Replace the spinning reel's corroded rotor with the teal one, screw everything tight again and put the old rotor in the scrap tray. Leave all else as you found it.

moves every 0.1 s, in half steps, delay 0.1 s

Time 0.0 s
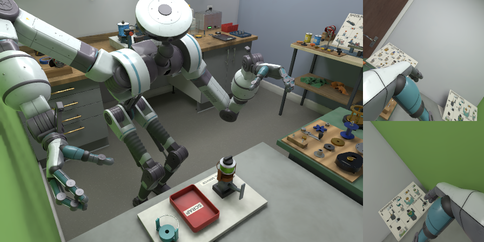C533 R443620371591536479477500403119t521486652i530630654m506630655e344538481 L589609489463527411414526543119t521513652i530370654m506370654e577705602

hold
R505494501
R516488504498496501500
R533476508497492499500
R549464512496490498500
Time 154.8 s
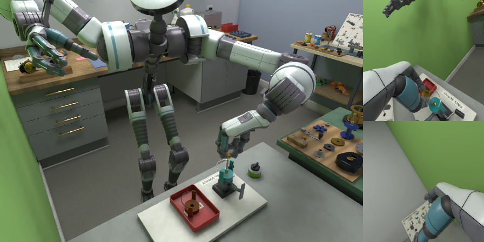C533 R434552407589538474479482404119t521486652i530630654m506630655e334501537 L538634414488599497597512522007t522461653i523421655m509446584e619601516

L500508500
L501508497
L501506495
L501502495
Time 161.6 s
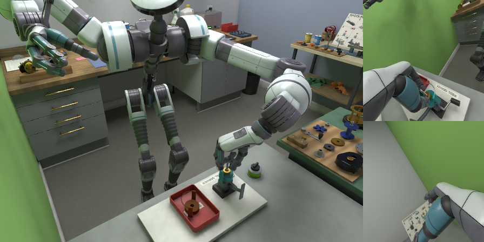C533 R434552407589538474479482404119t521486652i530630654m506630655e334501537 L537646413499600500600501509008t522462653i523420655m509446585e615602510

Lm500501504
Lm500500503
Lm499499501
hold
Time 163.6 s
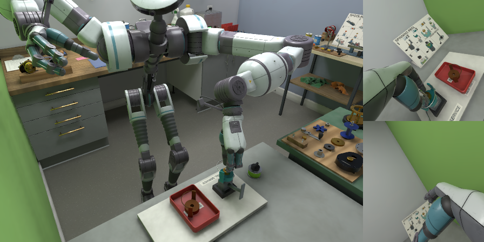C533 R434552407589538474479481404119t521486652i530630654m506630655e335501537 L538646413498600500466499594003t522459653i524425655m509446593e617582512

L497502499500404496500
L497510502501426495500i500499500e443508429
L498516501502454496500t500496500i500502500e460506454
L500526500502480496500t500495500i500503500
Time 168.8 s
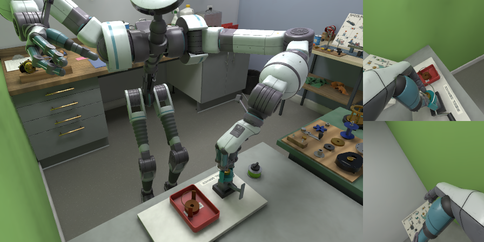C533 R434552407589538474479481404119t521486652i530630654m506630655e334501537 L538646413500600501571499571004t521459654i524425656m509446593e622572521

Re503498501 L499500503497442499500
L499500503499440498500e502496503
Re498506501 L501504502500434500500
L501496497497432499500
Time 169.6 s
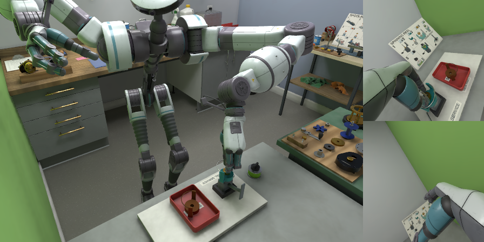C533 R434552407589538474479481404119t521486652i530630654m506630655e334501537 L538646413499600500477500597003t521459653i524425656m509446593e617569514

L497500499501396497500
L497502499501410495500e434494419
L498510501501434495500t500498500i501504500
L498520501502462496500t500495500i501507500
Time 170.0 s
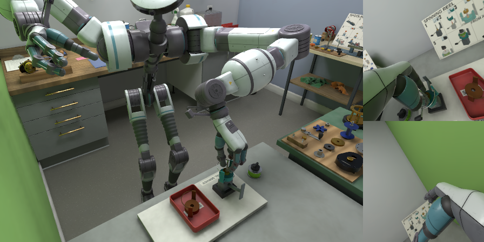C533 R434552407589538474479482404119t521486652i530630654m506630655e334501537 L538647413499600499421499561003t521459653i524425656m509446593e606568499

L499528503t500494500i501508500
L501524502t500494500i501508499
Lt500493499
Lt500496499
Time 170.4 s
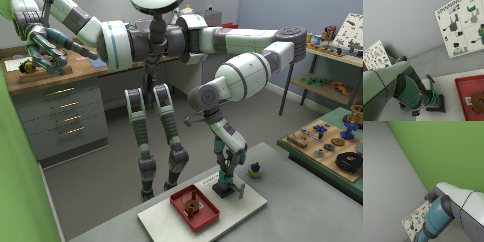C533 R434551408589538473479481404119t521486652i530630654m506630655e334501537 L538648413500600499414501552000t521456654i524431656m509446593e604570497

Lt500494498i501508498m500500498
Lm500500496
L499524503503504501500
L499524503503508501500m500500496
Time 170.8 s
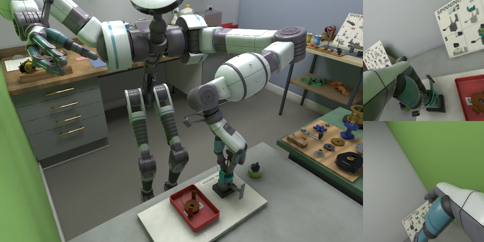C533 R434552407589538474479481404119t521486652i530630654m506630655e334501537 L538648413500600499415501552000t521455654i524431656m509446590e604570497

L499524503503526501500e514500515
L501524502503548501500e529498532
L501524502503574501500e548506555
L501526502503596501500m500500498e559510574
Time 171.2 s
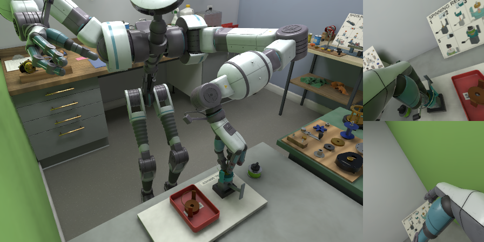C533 R434552407589538474479481404119t521486652i530630654m506630655e334501537 L538648413500600499430501572000t521455654i524431656m509446587e610568504

L501526502503604501500e561514580
L501526502501602502500e549508573
L501526502502590503500e534494556
L501526502502574503500e524500539
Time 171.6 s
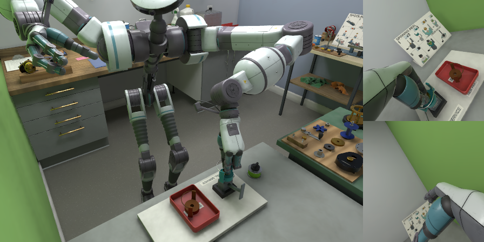C533 R434552408589538474479481404119t521486652i530630654m506630655e334502537 L538648413502600499496501600000t522456654i524432656m509446585e619566518

L503526501502566503500e514508522
L502526503502562503500e509508515
Re500498500 L504526502502560503500
L503526501501558502500
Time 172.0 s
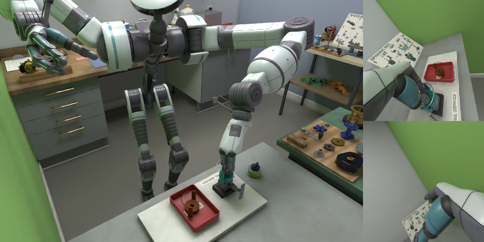C533 R434552407589538474479482404119t521486652i530630654m506630655e334502537 L537648413501600499543501590000t522455654i524432656m509446585e621565521

L502526499501556502500
L501526502503556501500e501546486
L501526502503562501500e496556479
Re500500500 L501526502503566501500e490562471
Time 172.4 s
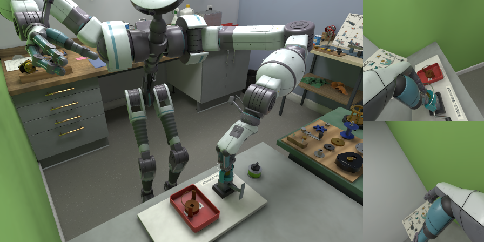C533 R434551407589538473479481404119t521486652i530630654m506630655e334503537 L537648413500600499576501565000t523456654i524432656m509446585e621573519

L503526501503568501500e485562464
Re503488498 L502526499503578501500e470554448
L501526502503592498500e456550431
L502526499503602498500e442540421
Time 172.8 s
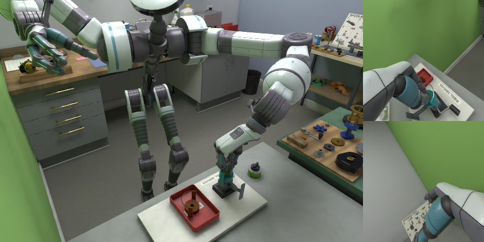C533 R434551408589538473479481404119t521486652i530630654m506630655e335501537 L537648413500600499599500517000t523455654i524431656m509446585e616582509

L500526500504608500500e429530410
L500526500504610500500e420518408
L500526500503612498500e416510413
L499526498502600496500t499497499i501504499e425508426
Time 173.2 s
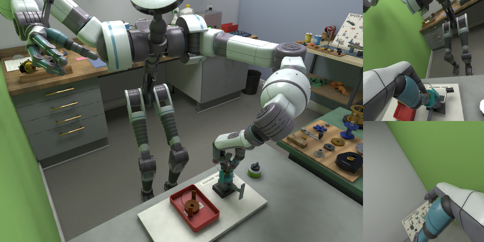C533 R434552407589538473479481404119t521486652i530630654m506630655e335501537 L537648413499600498581500442000t524455654i524432656m509446585e601585492

L499526498502578496500t499500500i500499500e442504447
L500514500503552498500t499500500e461498467
L502496499503528498500t499501500e477490481
L501488497502500499500t498501500i500498501
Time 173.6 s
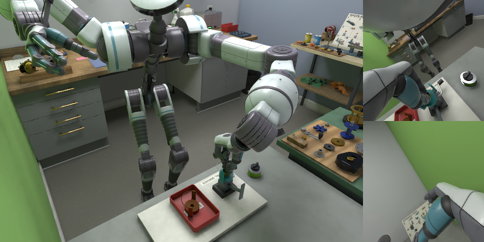C533 R434551407589538473479481404119t521486652i530630654m506630655e334501537 L537648413499600499543500410000t526457654i524432656m509446585e593584485

L499490498502470499500t498501500i499497501
L500494500500438500500t499505499i499491500e538502531
L503500501500410500500t499505499i499490499m500500504
L504500500498394501500t498503500i499494499m500500506e577498577
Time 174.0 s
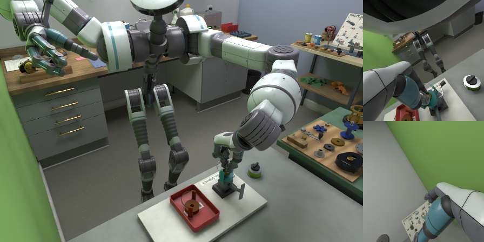C533 R434552407589538474479482404119t521486652i530630654m506630655e334501537 L537646413501600500569499427002t524460654i524428656m509446585e600584491

L504500500498390501500t498499500i500498499m500500503
L502498499498392504500i500502500m500500503e577486591
L501500502498396504500t499497500m500500503
L501496502497404502500i500501500e556470581
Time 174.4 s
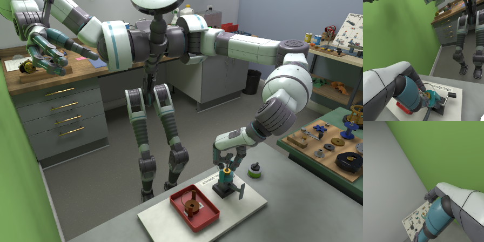C533 R434552407589538474479482404119t521486652i530630654m506630655e334501537 L538647413502600501600498499005t522460653i524424655m509446590e615581508

Re502498499 L501498502495416503500
L501498502495426503500
L502496499497430502500
L500502500497436502500e508444528
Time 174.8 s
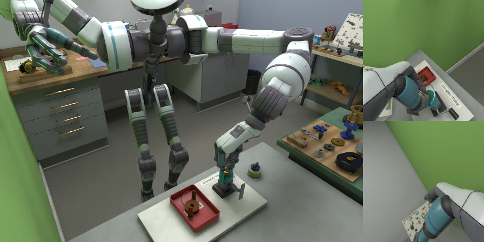C533 R434551407589538474479481404119t521486652i530630654m506630655e334501537 L538646413501600501582499557003t521459654i524425655m509446593e621571519

Re501498502 L500498500497442502500
L500498500498446501500e492438510
L499504503499446498500e492462502
L498496501499444498500e501502502
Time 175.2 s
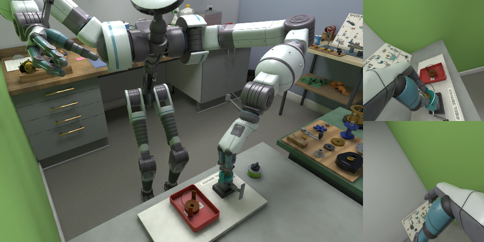C533 R434552407589538474479482404119t521486652i530630654m506630655e334501537 L538646413500600501551499586002t521458654i524425655m509446593e620560521

L501500502499440498500e508542498
L503500501497438499500e507548493
Re502494499 L502500499496434498500
L502498499498424497500e474502457
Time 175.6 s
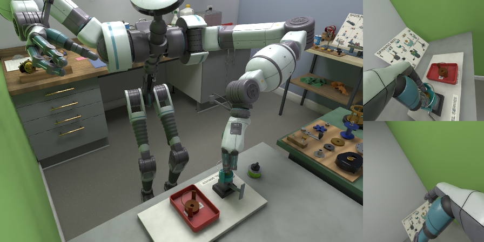C533 R434551407589538473479481404119t521486652i530630654m506630655e335500537 L538646413499600500508500600002t521458654i524425655m509446593e620567519

L498504501501414497500
L496494500501404497500e448486426
L498500501501396497500
L498502501500408496500e434494419
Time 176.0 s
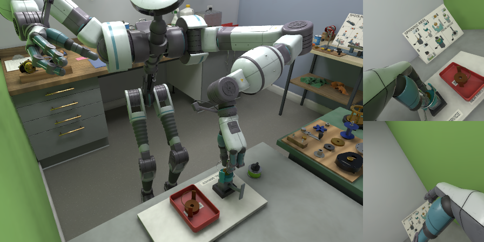C533 R434551407589538473479481404119t521486652i530630654m506630655e334501537 L538646413498600500445499583002t521458654i524425655m509446593e611567506

L498510501501430495500t500498500i500502500
L498518501502460496500t500495500i501505500
L500528500502484496500t500494500i501506500
L501524502t500494500i501506500
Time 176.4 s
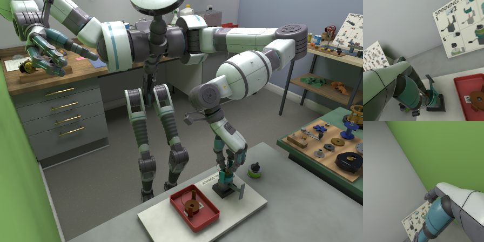C533 R434552407589538474479482404119t521486652i530630654m506630655e334501537 L538648413499600499415500552000t521457654i524428655m509446593e604568497

Lt501498499i501506500
Lt500496499i500504499
Lt501494498i501505498m500500497
Lm500500496
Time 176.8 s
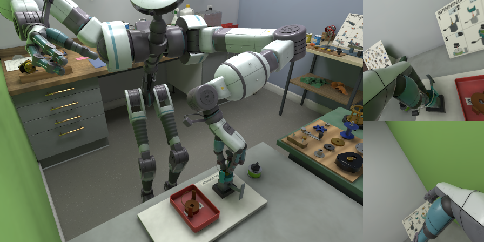C533 R434552407589538473479481404119t521486652i530630654m506630655e334501537 L538648413500600498414501551000t521456654i524430656m509446593e604568497

L499524503504504500500t501492498i501506498
L501524502504508500500m500500496
L501524502503524501500e514500515
L501524502504544502500e529502532
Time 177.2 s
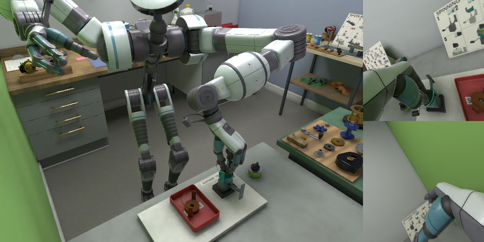C533 R434552407589538474479481404119t521486652i530630654m506630655e334501537 L538648413501600498417502555000t521455654i524430655m509446588e605567498

L503524501504572502500e548506555
L503526501504596502500e563512576
L503526501503604501500e564514583
Re504492500 L503526501501602502500e551510572
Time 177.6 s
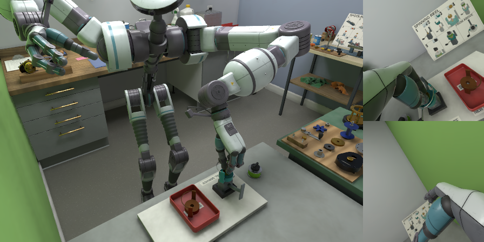C533 R434551408589538474479481404119t521486652i530630654m506630655e334501537 L538648413501600500460501591000t521455654i524430655m509446586e615567511

L503526501502592503500e535494558
L503526501502576503500e520494537
L503526501502566503500
L503526501504562502500
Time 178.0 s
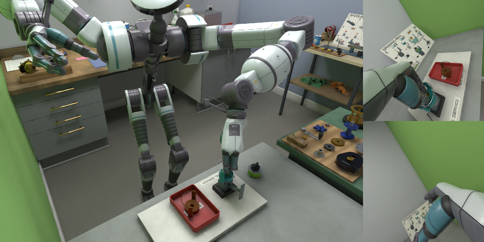C533 R434551408589538474479481404119t521486652i530630654m506630655e335501537 L538648413501600499521501598000t522455654i524431655m509446586e620564520

L503526501503560501500
L502526499501558502500
L502526499501556502500e509556495
L502526499503556501500e506576491
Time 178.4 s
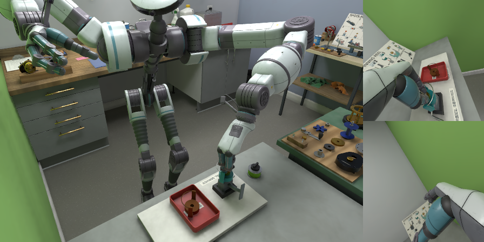C533 R434551407589538474479481404119t521486652i530630654m506630655e335501537 L538648413501600498560501580000t522455654i524431655m509446586e622569521

L502526499504562500500e497570480
L500526500503568501500
L500526500503570501500
L500526500504578500500e469554446
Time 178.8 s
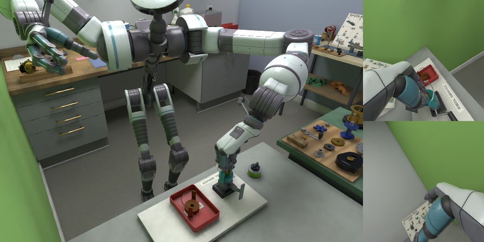C533 R434551407589538473479481404119t521486652i530630654m506630655e335500537 L537648413500600498589501545000t523455654i524431655m509446586e620582516

L500526500504590500500e455542429
L500526500503598498500e443534422
L500526500502606499500e432524415
L498526501503610498500e421516410
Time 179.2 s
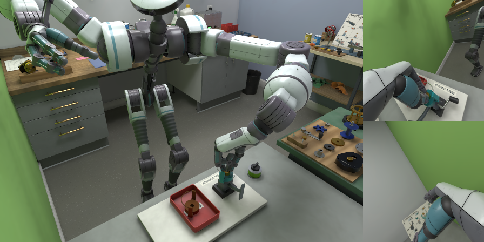C533 R434551407589538473479481404119t521486652i530630654m506630655e335500537 L537648413500600498598500481000t523455654i524431655m509446586e610587501

L498526501503612498500e415508411
Re496506500 L497526499502602496500t499496499i500503499e424502425
L500526500502580496500t500499500i500499500e441502445
L500518500504554495500t499500500e459500464
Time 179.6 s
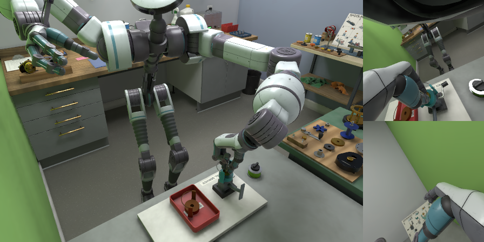C533 R434552407589538474479481404119t521486652i530630654m506630655e335501537 L537648413499600498558499419000t525456654i524431655m509446586e596587487

L500498500503530498500t499500500i500498500e476492480
L500488500502504499500t499501499
L499488498500474500500i500498500
L500496500502442499500t499504499i499495500m500500502e535504530
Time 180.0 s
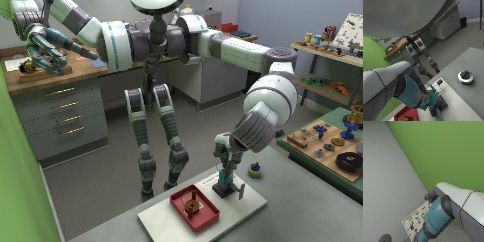C533 R434552407589538474479482404119t521486652i530630654m506630655e334501537 L537647413500600500546500411000t524457654i524429655m509446586e594586486

L503498501500414500500t498503500m500500504
L503500501498396501500t498502500m500500505e576502575
L504498500498388501500t498500500i500499500m500500503
L504496500498390504500m500500502e577488589
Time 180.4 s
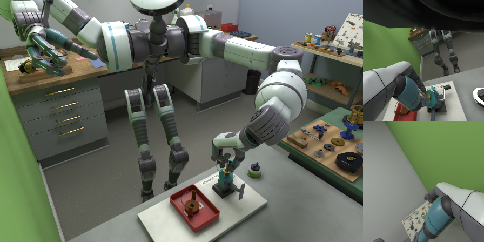C533 R434551407589538474479481404119t521486652i530630654m506630655e334501537 L537647413502600500591498458004t522460653i524425655m509446591e608585499

L503500501498396504500m500500502
L500496500497404502500e557472582
L500494500495414503500
L500498500495424503500e532460556
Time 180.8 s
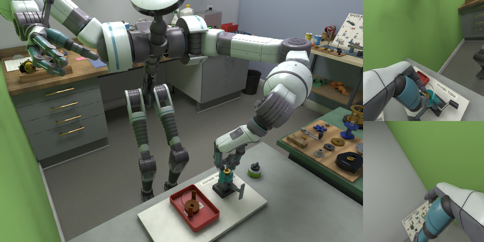C533 R434551407589538474479481404119t521486652i530630654m506630655e334501537 L538646413502600501595498531003t521459653i524425655m509446593e619579515

L501502502497430502500e523452545
L500498500497436502500
L501498502497440502500e504446521
L500496500496444500500
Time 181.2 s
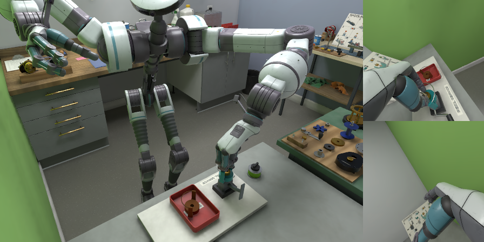C533 R434552407589538474479482404119t521486652i530630654m506630655e334501537 L538647413500600501568499574003t521459653i524425655m509446593e622569521

L501498502497444499500e497468507
Re500500500 L499502503499440498500
L500500500499438498500e496492493
L499498498499438498500
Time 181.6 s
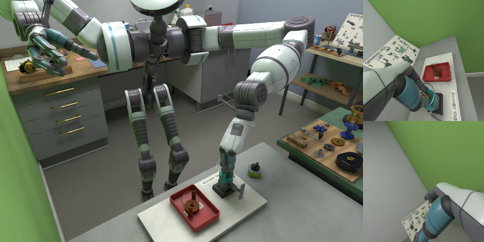C533 R434551407589538474479481404119t521486652i530630654m506630655e334501537 L538646413500600501530499595002t521458653i524425655m509446593e621564521

L501502502499434498500
L500498500499422498500e471490457
L500498500499412498500
L497498499500402496500e443486422
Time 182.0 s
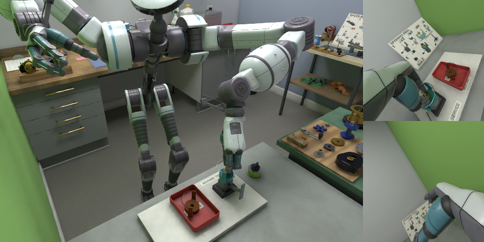C533 R434552407589538474479481404119t521486652i530630654m506630655e335501537 L538647413498600501477499597003t521459653i524425655m509446593e616564513

L498500501500396496500
L498502501501410495500e436494422
L498508501501434495500t500499500i500501500
L498518501502462496500t500495500i500504500
